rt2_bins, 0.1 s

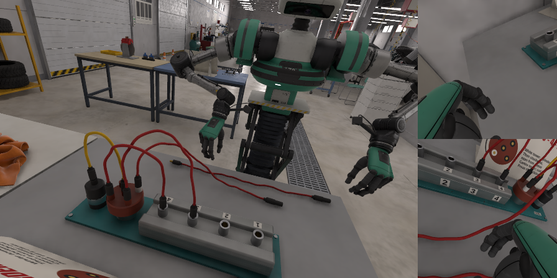R 374 -207 105, -3 16 -99, 93 -35 -8, 36, tips 16 21 124, 24 73 125, 6 72 125, -10 40 66, -22 39 59. L 406 257 138, 3 -29 -96, -100 -8 -1, 32, tips 15 -23 124, 24 -70 125, 7 -70 125, -10 -40 66, -21 -39 59. Base. Camera 1018 -91 523, -85 -19 -48, -28 95 11

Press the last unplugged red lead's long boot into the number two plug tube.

0 128 112 127 121 127 139 158 128 128 128 128 128 128 128 128 128 128 128 128 128 128 128 123 125 122 139 129 128 170 128 128 128 128 128 128 128 128 128 128 128 128 128 128 128 128 128 128
